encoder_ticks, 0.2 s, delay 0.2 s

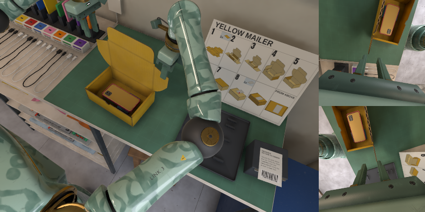R joints 112 27 -71 73 149 -141 14, 597 -166 233, -2 11 -99, 100 -3 -2, 30. L joints 112 25 -71 67 148 -141 8, 614 167 231, -2 -10 -99, -100 2 2, 29. Torso joints 205. Base. Camera 171 -353 747, 49 23 -84, 51 -85 7
3317,2360,1244,2876,3748,448,2212,30,3320,2330,1238,2807,3730,443,2139,29,205,0,0,2048

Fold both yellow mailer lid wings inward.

3235,2337,1279,2866,3630,496,2159,30,3244,2303,1272,2799,3623,492,2085,29,206,0,0,2048
